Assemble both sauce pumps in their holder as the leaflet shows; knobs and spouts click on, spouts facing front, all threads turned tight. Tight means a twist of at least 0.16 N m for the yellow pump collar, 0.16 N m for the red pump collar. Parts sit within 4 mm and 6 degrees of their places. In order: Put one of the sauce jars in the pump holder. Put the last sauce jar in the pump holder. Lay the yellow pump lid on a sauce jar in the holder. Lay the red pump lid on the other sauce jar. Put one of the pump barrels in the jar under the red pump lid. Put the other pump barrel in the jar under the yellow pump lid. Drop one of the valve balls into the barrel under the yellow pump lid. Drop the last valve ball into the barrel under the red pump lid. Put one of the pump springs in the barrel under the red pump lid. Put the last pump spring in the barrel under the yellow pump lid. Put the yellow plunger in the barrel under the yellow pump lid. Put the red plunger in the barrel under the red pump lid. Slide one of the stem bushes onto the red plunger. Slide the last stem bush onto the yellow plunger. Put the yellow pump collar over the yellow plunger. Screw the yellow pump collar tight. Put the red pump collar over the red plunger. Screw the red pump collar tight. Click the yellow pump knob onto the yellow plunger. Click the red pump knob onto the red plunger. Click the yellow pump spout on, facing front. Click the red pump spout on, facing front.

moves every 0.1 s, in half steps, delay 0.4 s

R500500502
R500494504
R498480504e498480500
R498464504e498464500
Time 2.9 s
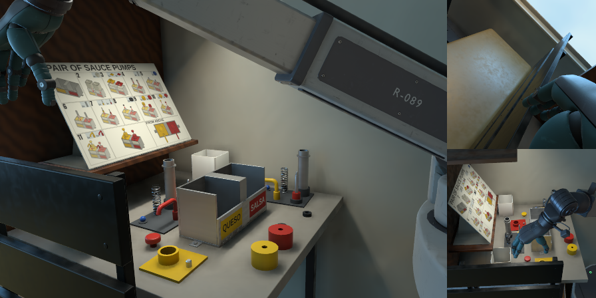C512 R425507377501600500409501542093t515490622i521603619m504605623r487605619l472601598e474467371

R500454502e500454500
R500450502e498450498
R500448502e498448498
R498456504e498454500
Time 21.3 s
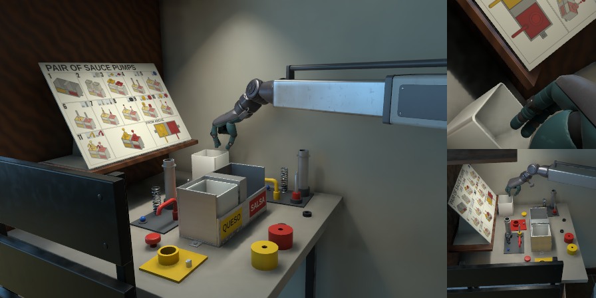C512 R498561538493597523411484542022t515529622i523566623m506566622r491531578l482532570e541515497

R498540500
R498548500
R498544500
R498528500
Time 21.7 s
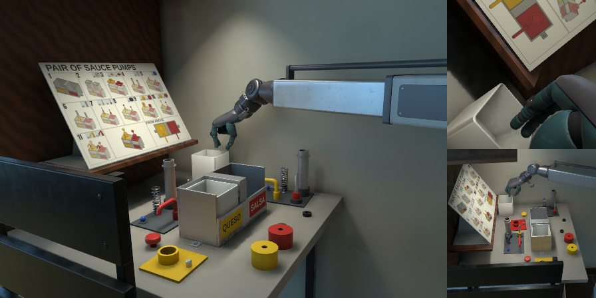C512 R498562538493597523411484542022t515529622i523566623m506566622r491531578l482532570e541517497

hold
hold
hold
hold
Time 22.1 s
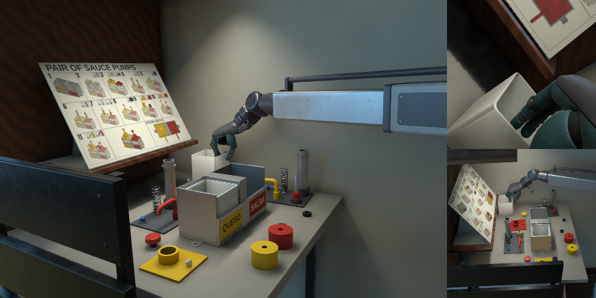C512 R498571538493597523411484542022t515529622i523566623m506566622r491531578l482532570e541524497

Rt500504500i500496500m500498501
Rt500506500i500495500m500496501
Ri500494499m500496500
Rt500505500i500495499m500494500
Rt500504500m500494500
Rt500505500m500495500
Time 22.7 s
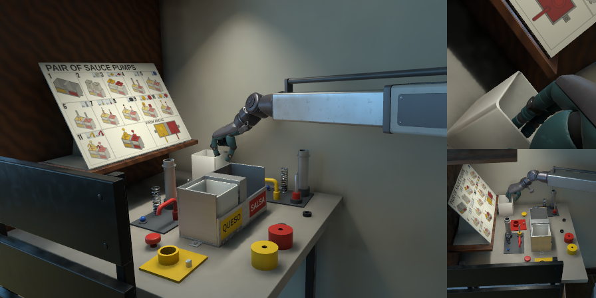C512 R498571538493597523411484542016t515532622i523563623m506564623r491531578l482532570e541524497

Rt500505500m500494500
Rt500505500m500494500
Rt500501499
Rt500500499m500499499
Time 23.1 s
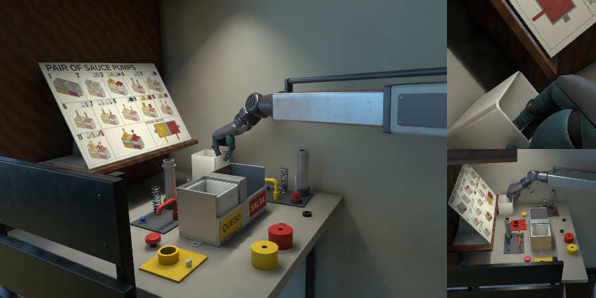C512 R498571538493597523411484542005t515538622i523559622m506557623r491531578l482532570e541524497

Rt501513495i500499500m499492496r500500499l501500500
Rt505534481i498488496m498482490r500499496l501500497
Rt509547464i496478491m497473482l502499496
Rt510547459i496475488m497470478r500499496
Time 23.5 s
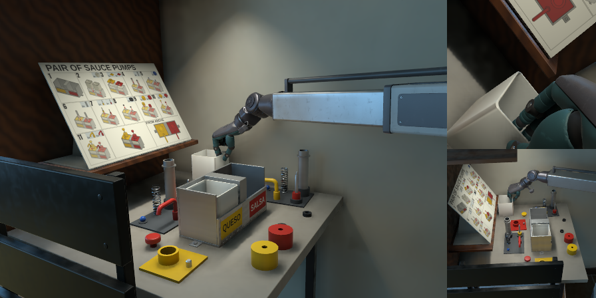C512 R498571538493597523411484542002t515539622i523558622m506554624r491531578l482532570e541524497

R500492498t510547459i495475488m496469477r500499496l502499496
R502478496t509547460r500499496l501499496
R509470475i496475488r500499496l501499496
R522474439r500499496l501500496
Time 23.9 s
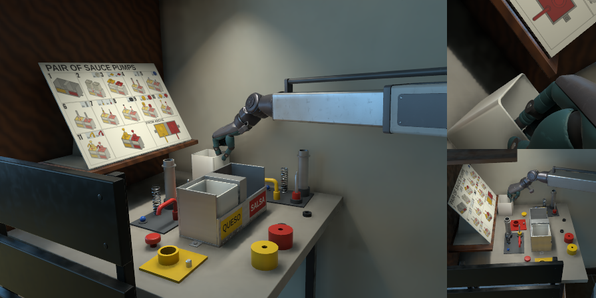C512 R498571538493597523411484542000t516544621i524557622m507554623r492530575l483531567e541524497

R525458431r500499496
R517420454r500499496l501500498
R511396469r500499496l500500498
R512394459
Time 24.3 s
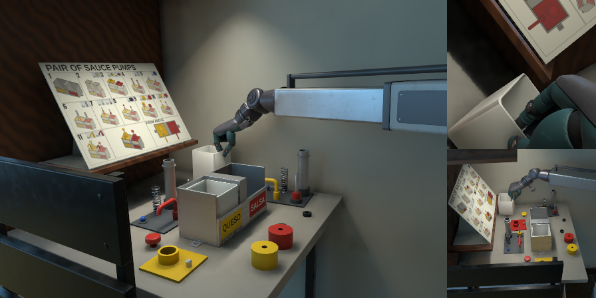C512 R500567532493597523411484542000t516544621i523557622m506553623r492529571l484530561e543520491

R517410436500502500500r500500496l500501499
R525436413
R532460400500502500500
R533478392
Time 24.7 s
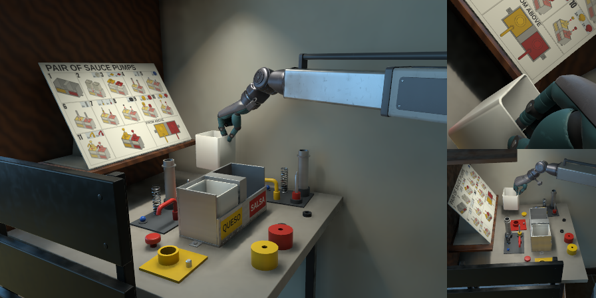C512 R504547522493597523411484542000t516544621i523557622m506553623r492528567l483530558e547503481

R533490390498502500500r500501497
R533492390
R531494392500502498500t508546461
R529494398500502498500
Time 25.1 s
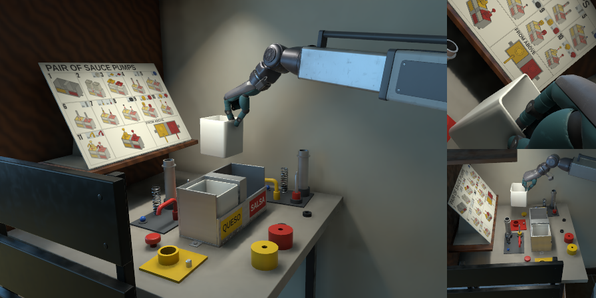C512 R510536501494597523411484543000t516544621i523557622m506553623r492528565l483531557e554495460

R524498419
R515506450
R505510475498500500500
hold
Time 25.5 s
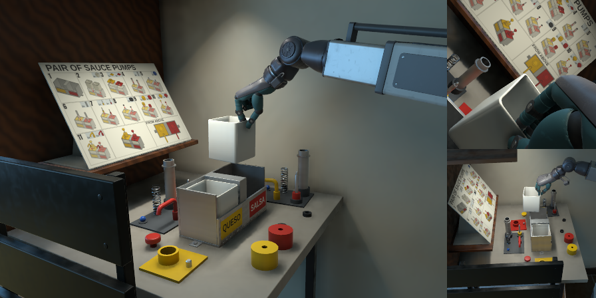C512 R517534477494597523412484545000t516544621i522557621m506553623r492529564l483531557e562494438

hold
hold
hold
hold
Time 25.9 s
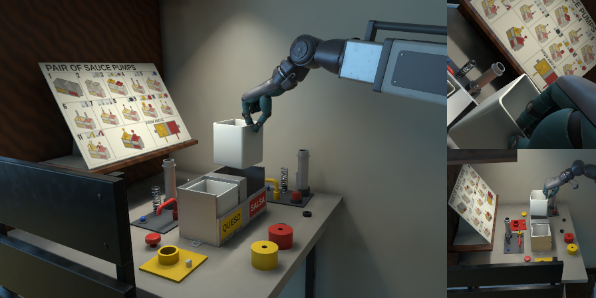C512 R519536470494597523412484545000t516544621i522557621m506553623r492529564l483531557e564495431

hold
R500500502
hold
R498500502t507546462m496469477l501500500
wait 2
R498502502500494498500
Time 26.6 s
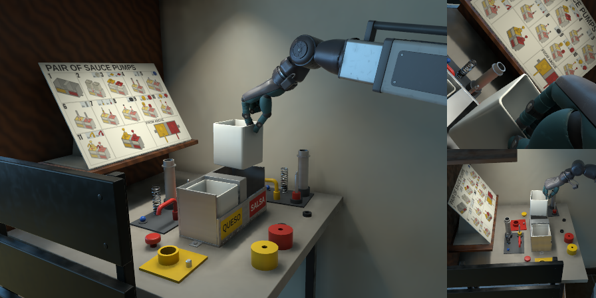C512 R519536470494597522412485545000t516544621i522557621m506553623r492529564l483531557e564495431

R498506502500488498500
R498508504498486498500
R500508502498486496500
R500504502
hold
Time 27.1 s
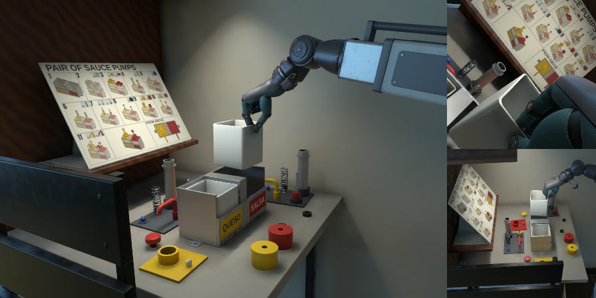C512 R519536471495597522411485544000t516544621i522557621m506553623r492529564l483531556e564495432

hold
hold
R498502500
R498504500
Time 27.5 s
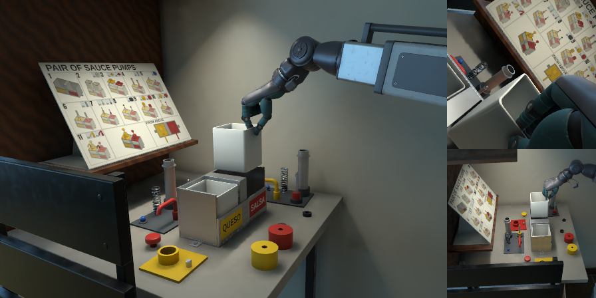C512 R519537471495598521407487536000t516544621i522557621m506553623r492529564l483531556e565495435

R498508498t507545463
R500510498
R500510500
R498510500
R498510500
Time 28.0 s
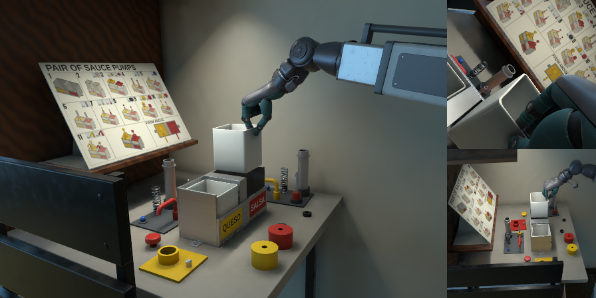C512 R519538471495598521407487536000t516544621i522557621m506553623r492529564l483531556e565496435

R498508500
R500506500
hold
hold
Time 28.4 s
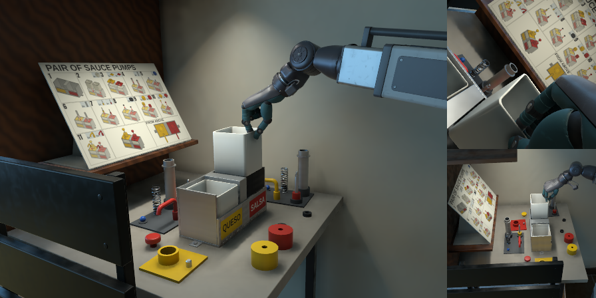C512 R519541470495598521407487536000t516544621i522557621m506553623r492529564l483531556e565498434

hold
R498514502
R498530502t506545464i496475488m496468476
R498548500
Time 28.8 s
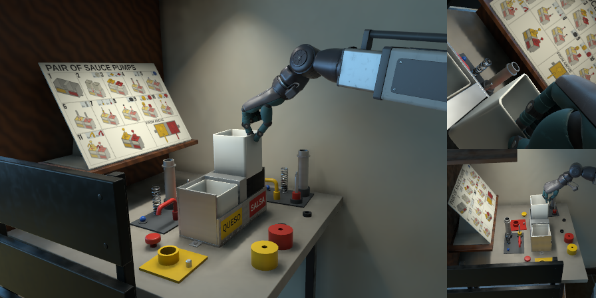C512 R519542470495598521407487536000t516544621i522557621m506553623r492529564l483531556e565499434

R498562500
R498568500
R500568500500498500500
R500566500
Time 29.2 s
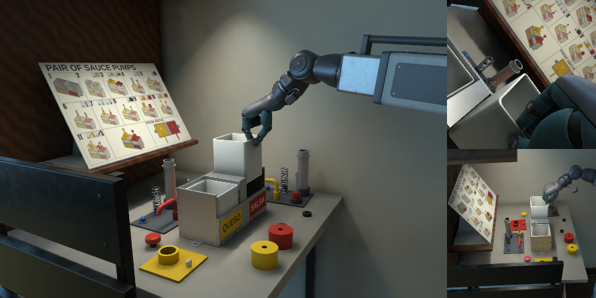C512 R519548470495598521407488536000t515544621i523556621m506553623r492529564l483531556e565504434

R500558500
R500542500
R500526500
hold
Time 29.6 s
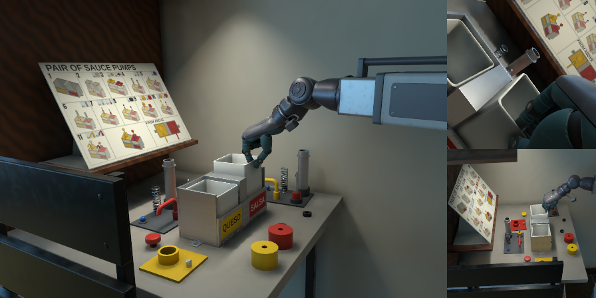C512 R519563470495598520407488535000t515544621i523556621m506553623r492529564l483531556e565516435

R498502502
hold
hold
Rt503537476i497481492m497475483l500500501
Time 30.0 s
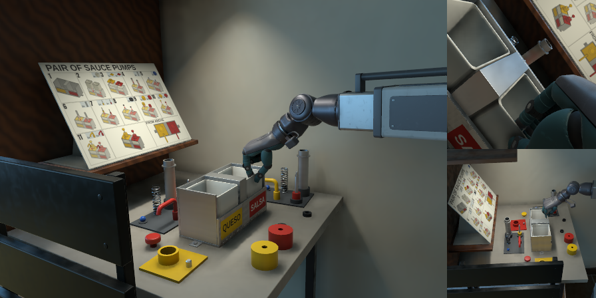C512 R519570470495598520407487535000t515544621i523556621m506553623r492529564l483531556e565522434

Rt500514494i499493498m499491496r500500499l500500501
R500500500500498500500t501500500i501500500m500501500r500500501l501500500
Rt501500500i503501500r500500501l501500500
R498502500500498500500t500500499m500501499r500500499
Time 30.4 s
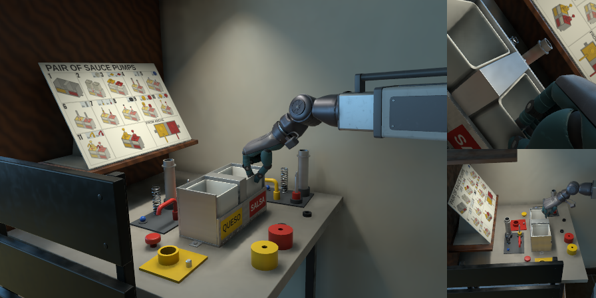C512 R519570470495598520407487535000t515544621i522557621m506553623r492529564l483531556e565522435

R498498500t499500499i500500499m500500499r500500499
R498482500t499498499i500502500m500502500
R496464496498502500500t499492499i501509500m500508499r499500503l500500503
R480450480498494498500t500486499i501514501m500511499l499500508
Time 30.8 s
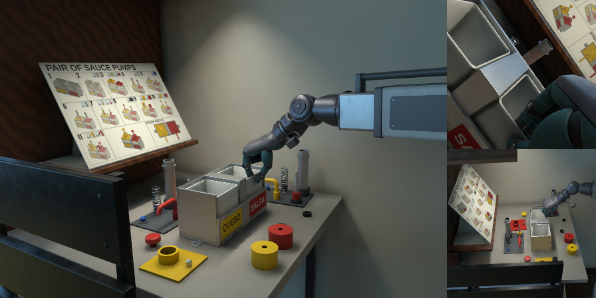C512 R519570470494598521407487534001t516542622i523559622m506555624r493529565l483531556e565521435

R462448460496482498500t500486500i500515501m500511499r499501509l500500507
R439466434494472497500t500488501i500514501m500510500l500501509
R421486416492464497500t500490501i500513500m500510500r500501504
R414496409489458495500t500490501i500512500m500511500r500501503l500501505
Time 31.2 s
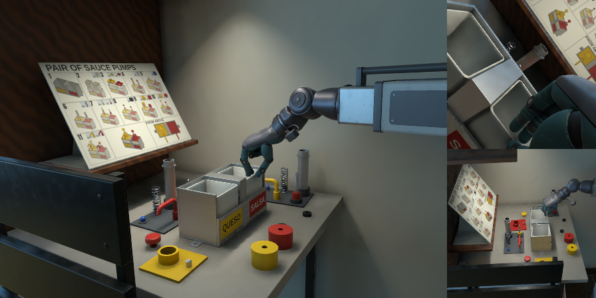C512 R517563468494598520406488532016t515534621i524567622m506563623r492529567l483530559e564516434

R411498405489456495500t500490500i500511499m500510500r500501503l500502504
R411498405489456495500t500493500i500506500r499501503l500501502
R412498407489458493500i500502500l500501502
R412502407491458493500i500498500
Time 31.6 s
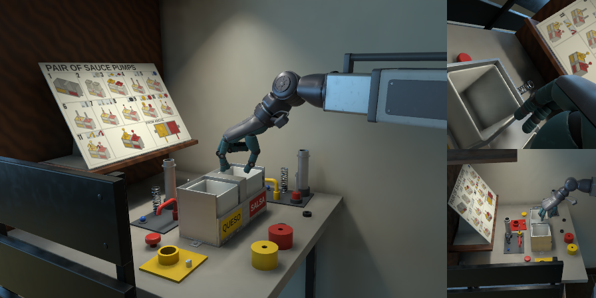C512 R502558451493599513401492508045t515520622i524585623m506576623r492530575l482531567e551510429

R414510409491458493500i500497500
R425536419493462493500i500497500
R437562434495470494500
R457584454496480496500i500498500
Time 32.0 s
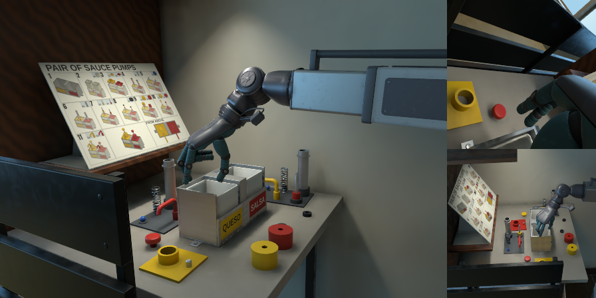C512 R483557430496600504403497476058t515513622i524590623m506582623r491531578l481532570e531509424

R475592474496488498500i500497500
R491576491i500497500
R498550498i500497500
R500524500
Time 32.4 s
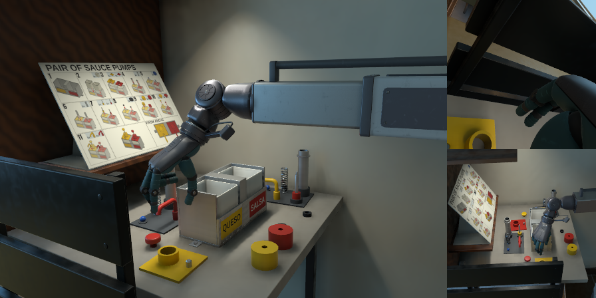C512 R470567416500600501410500456057t515513622i524587623m506582623r491531578l481532570e517514419

R500508502
hold
R500500502
R500502500
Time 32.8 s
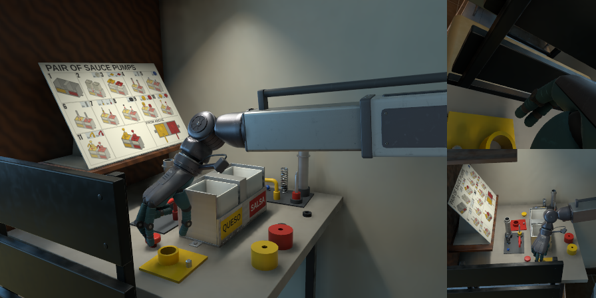C512 R468581414500600499412500453054t515513622i524583623m506582623r491531578l481532570e512528418

R498516500
R498534502
R498540502
R500536502
R500524500
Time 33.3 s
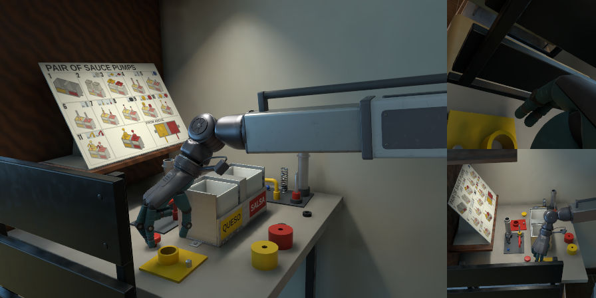C512 R468582414500600499412500453054t515513622i524583623m506582623r491531578l481532570e512530418

hold
hold
hold
hold
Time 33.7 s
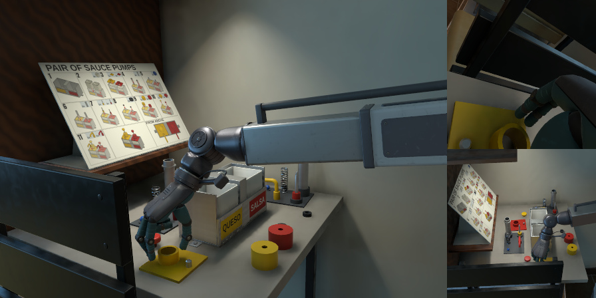C512 R468590414500600499412500453054t515513622i524583623m506582623r491531578l481532570e512536418

Rt500501500i500496500m500499500
Rt500504500i500493500m500495500
hold
Rt500504500i500495500m500495500
Ri500495500m500495500
Rm500495500
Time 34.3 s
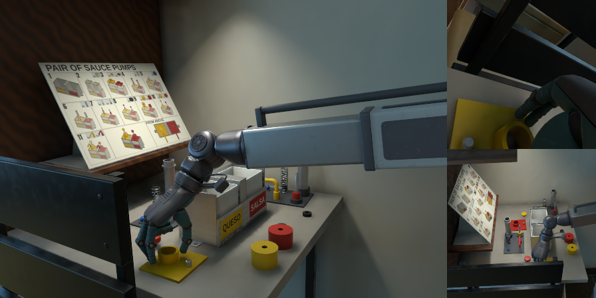C512 R468591414500600499412500453051t515514622i524579623m506581623r491531578l481532570e512536418

Rt500502500i500497500m500496500
Rt500503500i500497500m500496500
Rt500499500i500497500m500500501
Rt500506499i500499500m500498499
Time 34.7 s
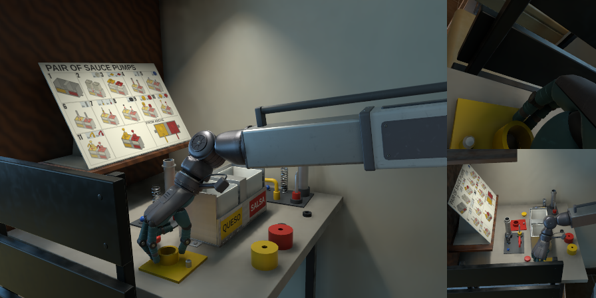C512 R468590414500600500412500453041t515517622i524573623m506575623r491531578l481532570e512536418

Rt501517496i499495499m500493497r500499496l501500498
Rt502526493i499490498m499488496l502499496
R500496502t502525493i499488498m499487496r501499496
R500480502t502525493i499487498m499486496r501499496l502500496
R500458502r500499496l502500496
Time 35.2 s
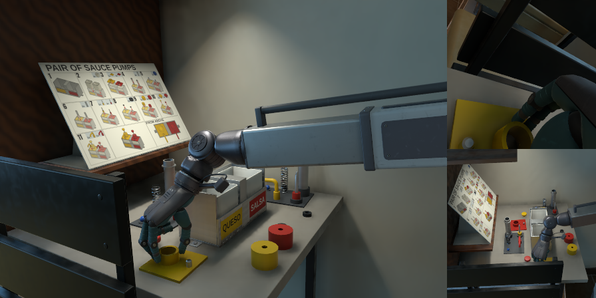C512 R468590414500600500412500453038t515519622i524572623m506572623r491531577l481532570e512536418

R503426506r500499496l501500496
R508396515t502526492m500487496r500499496l501499496
R516382533500500500500
R525386550r500499496l500500497
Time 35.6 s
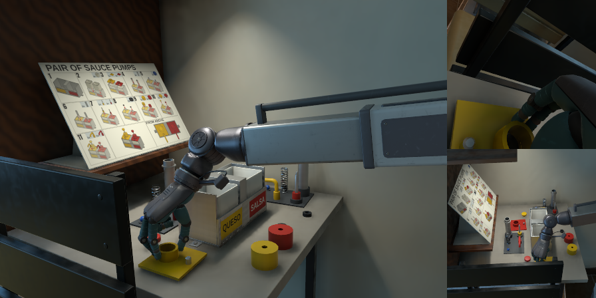C512 R468586414500600500412500453036t515520622i524571623m506571623r492530573l483531564e512532418

R535398569500502500500
R543412584r500499496l500500498
R548426595
R551444599500502498500
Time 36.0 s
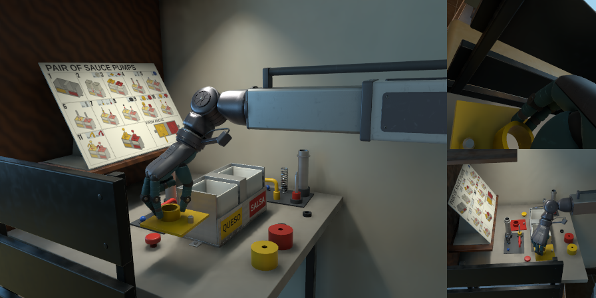C512 R471562420500600500412500453036t515520622i524571623m506571623r492529569l483530560e516512423

R544492588i498488497r500501498l501501499
R533538569
R518554540500502500500
R505546513r499500498
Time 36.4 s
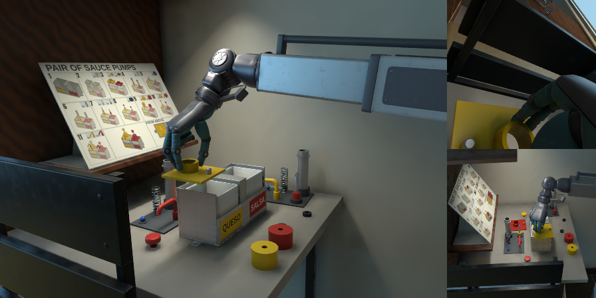C512 R482545440500600500411500454036t515520622i524571623m506571623r492528566l483530557e524498440

R500526502
hold
hold
hold
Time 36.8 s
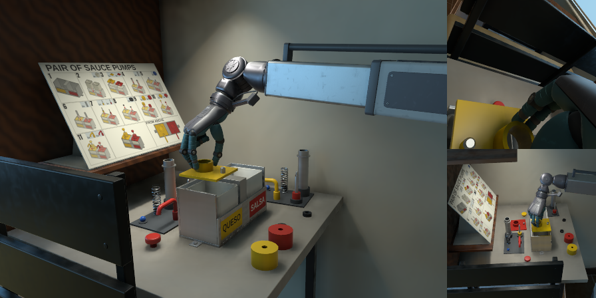C512 R487553449500600499411499455036t515520622i524571623m506571623r492529565l484531556e528503448

R500500500
R500502500
R500506500
R500508500500502500500
R500510500
R500510500500502500500
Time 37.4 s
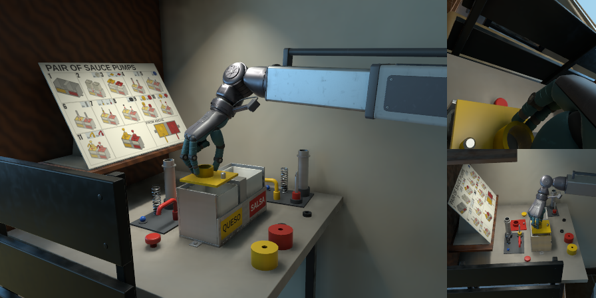C512 R487555449500600500411500455036t515520622i524571623m506571623r492528564l483531556e528506448

R500510500
R500508500
R500508500
R498510500
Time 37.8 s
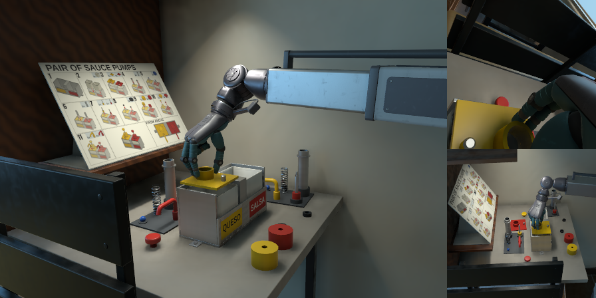C512 R487558449500600500410500456036t515520622i524571623m506571623r492528564l483531556e529508447

R498510502
R500506502
R500504500
hold
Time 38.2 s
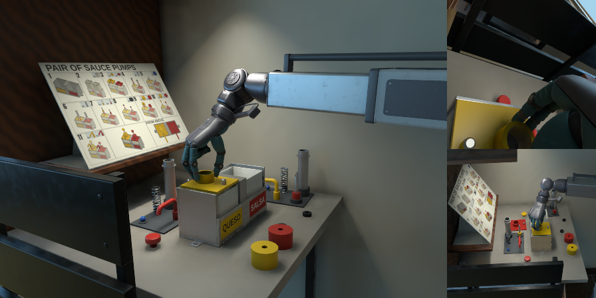C512 R487560449500600500410500457036t515520622i524571623m506571623r492528564l483531556e529510447

hold
hold
R500500502500502500500t501513497i499494499m500493498r500500499
Rt499500500i500501500m500501500r500500499l500500499
